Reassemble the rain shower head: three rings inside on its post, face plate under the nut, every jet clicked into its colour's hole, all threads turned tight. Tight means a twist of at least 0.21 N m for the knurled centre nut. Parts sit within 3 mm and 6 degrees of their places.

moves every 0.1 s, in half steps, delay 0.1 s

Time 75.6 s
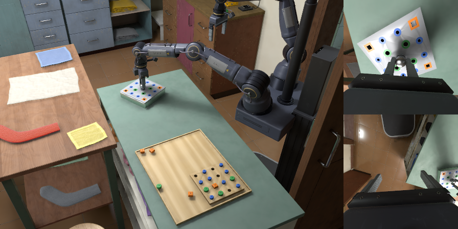C539 R562712685500600500433500426110e640648684 L454770648500600500529500404029e528701623

L504500501500618500500
L504500501502614501500
L504500501500618500500e498502499
L504500501500616500500
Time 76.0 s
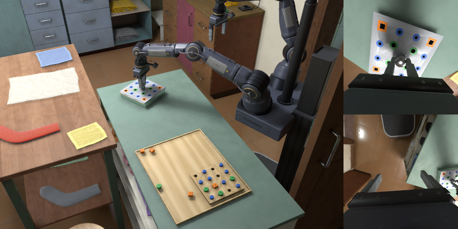C539 R562712685500600500433500426110e640648684 L454770648500600500441500419029e528699622

L504500501500618500500
L504500501500614500500
L504500501500618500500
L504498501500616500500
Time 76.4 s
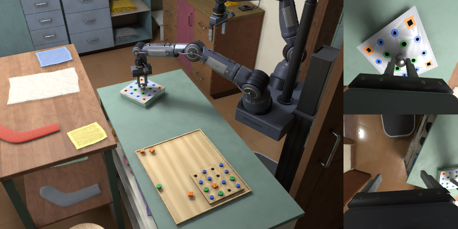C539 R562712685500600500433500426110e640648684 L454770648499600500401499490029e527699620

L504498501500616500500
L504498501500616500500
L504498501500616500500
L504498501500616500500e496508501
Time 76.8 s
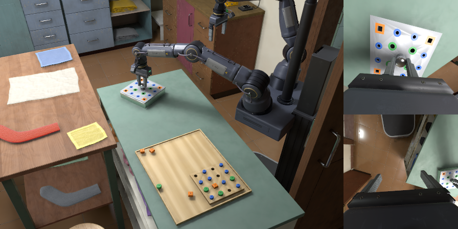C539 R562712685500600500433500426110e640648684 L454770648499600500419500558029e527699619

L504498501500616500500
L504498501500616500500
L504498501500608500500
L504498501500568500500
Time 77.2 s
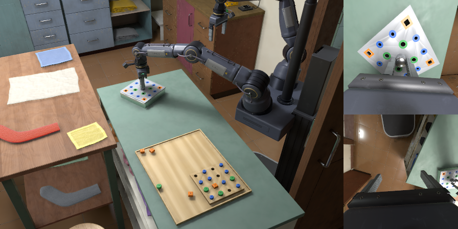C539 R562712685500600500433500426110e640648684 L454770648499600500497500600029e526699618

hold
hold
L503498499500500500500
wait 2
L503498499500500500510
L504498499500500500508
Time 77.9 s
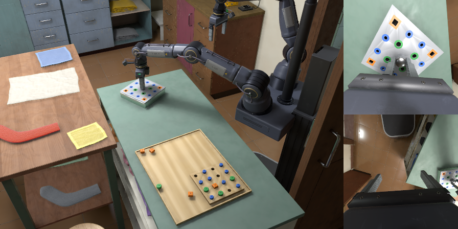C539 R562712685500600500433500426110e640648684 L454770648500600500508500600029e526699617

hold
hold
L503498499500492500500
L503498499500454500500
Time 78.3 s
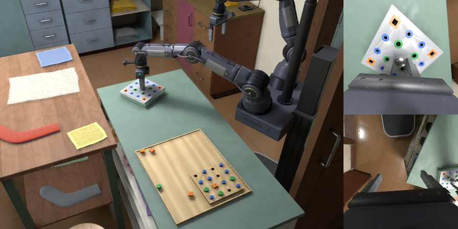C539 R562712685500600500433500426110e640648684 L454770648500600500508500600037e526699617

L504498499500412500500
L506498502500390500500
L504498501500384500500
L504498501500384500500
